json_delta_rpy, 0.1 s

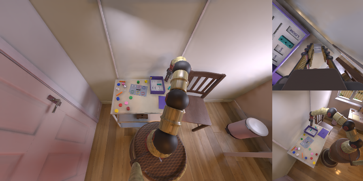R 620 -523 50, 6 -2 -100, 38 -92 4, 31. Base. Camera 46 156 951, 52 -22 -83, -38 -92 0

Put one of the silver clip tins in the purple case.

{"arm": {"position": {"x": -2.7, "y": 3.8, "z": 14.8}, "rotation": {"roll": 0.0, "pitch": 0.0, "yaw": 1.3}, "grip": 0.20}}
